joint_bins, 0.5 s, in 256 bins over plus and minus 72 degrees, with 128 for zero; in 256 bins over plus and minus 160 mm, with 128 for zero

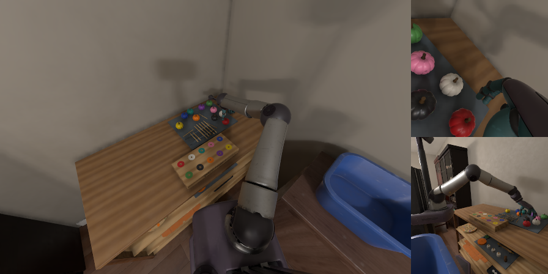R joints 29 67 49 64 -89 56 82, 747 -115 92, 1 0 -100, 73 -68 0, 73, tips 15 3 125, 24 90 125, 7 90 126, -10 40 66, -22 39 59. Torso joints 638. Base. Head -8 50. Camera 19 142 759, 63 -9 -77, -14 -99 0

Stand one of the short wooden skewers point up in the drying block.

128 128 128 128 128 128 128 191 128 127 128 127 130 128 128 122 127 128 128 128 128 128 128 128 128 128 128 128 128
